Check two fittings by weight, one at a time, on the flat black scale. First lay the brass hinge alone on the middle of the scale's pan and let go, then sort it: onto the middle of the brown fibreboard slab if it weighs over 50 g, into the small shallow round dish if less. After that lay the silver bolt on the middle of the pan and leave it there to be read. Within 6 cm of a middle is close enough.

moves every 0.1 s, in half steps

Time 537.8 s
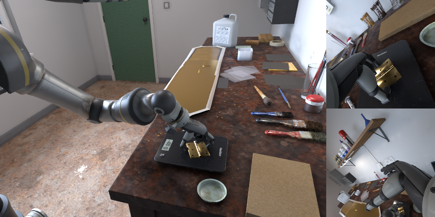C529 R480491339522516596597500478080t513490603i518589604m503590605r489590602l476588586e432536244 L522614389500600500401500489039t513496596i513426596m506464563r492467555l482467550e434593426

Lt499499500
hold
Lt499498498i499502498
L500504500t500495495i500506495
L502506501
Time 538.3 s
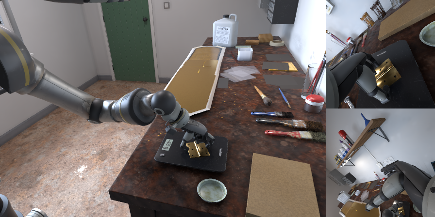C529 R480491339522516596597500478080t513490603i518589604m503590605r489590602l476588586e432536244 L522614389500600500401500489035t513493593i513428593m506464563r492467555l482467550e433593426

Lt500499500i500505497
L500502500t499497501i500506500m500500499
Lt499493500i501510499m500500498r500500498l500500498
Lt500489499i502513498m500500497
Lm500500497r500500497
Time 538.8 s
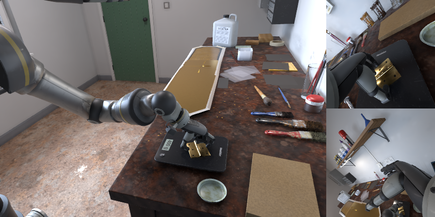C529 R480491339522516596597500478080t513490603i518589604m503590605r489590602l476588586e432536244 L522614389500600500401500489035t513493593i513427593m506464560r492467554l482467548e433593426

Lm500500497l501500498
Lm500500497r500500498
Lr500500498l501500498
Lm500500497r500500498l500500498
hold
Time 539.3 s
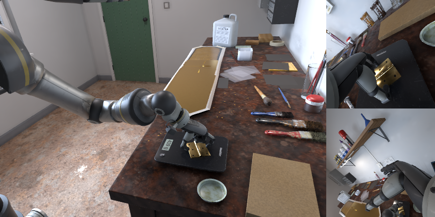C529 R480491339522516596597500478080t513490603i518589604m503590605r489590602l476588586e432536244 L522614389500600500401500489035t513493593i513427593m506464556r492467551l483467546e434593426

Lm500500497r500500498l500500498
L500500500
L500494500
L500486500m500499499r500499499l500499499
L500480500
